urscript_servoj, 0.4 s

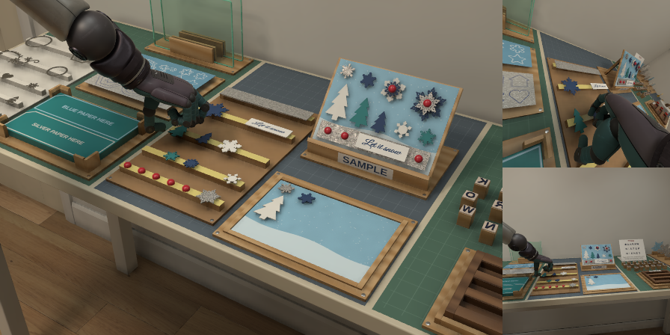R joints -12 74 -45 100 126 8 -56, 514 -268 24, 1 -4 -100, 41 -91 4, 24, tips 16 20 106, 16 74 108, 7 43 74, -10 40 66, -21 39 59. Torso joints 813. Base. Camera -425 -611 644, 80 18 -58, 21 -98 -2
servoj([-0.2181, 1.2951, -0.7853, 1.7443, 2.2059, 0.1394, -0.9790])
rq_move(191)
set_thumb([0.016, 0.020, 0.106])
set_index([0.016, 0.074, 0.108])
set_middle([0.007, 0.043, 0.074])
set_ring([-0.010, 0.040, 0.066])
set_little([-0.021, 0.039, 0.059])
set_torso([0.813])
set_base([0.000, 0.000, 0.0000])

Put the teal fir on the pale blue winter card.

servoj([-0.2310, 1.3500, -0.7971, 1.7220, 2.2361, 0.1571, -0.9611])
set_thumb([0.016, 0.019, 0.106])
set_index([0.017, 0.074, 0.108])
